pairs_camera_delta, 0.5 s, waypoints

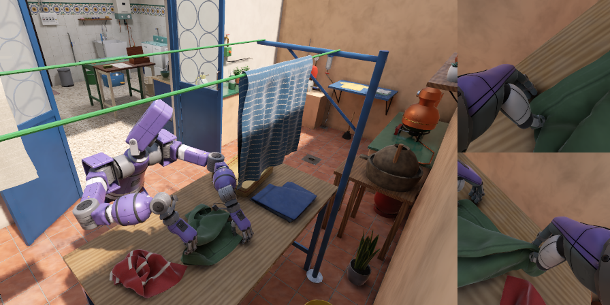R -161 377 1062, -3 87 50, 89 25 -37, 0, tips 15 49 120, 21 59 126, 2 55 125, -12 51 122. L 51 404 1265, -4 87 50, -72 -37 58, 45, tips 15 -16 124, 21 -76 125, 4 -77 125, -13 -78 122. Base. Camera 995, 4 -87 -50

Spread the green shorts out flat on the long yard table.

R: position x=+0 y=+0 z=+0 thumb thumb_x=+5 thumb_y=+27 thumb_z=-16 index index_x=-1 index_y=-27 index_z=-13 middle middle_x=+2 middle_y=-12 middle_z=-6 ring ring_x=+0 ring_y=+1 ring_z=+0 | L: position x=+0 y=+0 z=+0 rotation rx=+0.1 ry=+0.0 rz=+0.0 grip=-1 thumb thumb_x=+0 thumb_y=+0 thumb_z=+1 middle middle_x=+0 middle_y=+0 middle_z=+0 ring ring_x=+0 ring_y=+4 ring_z=+0
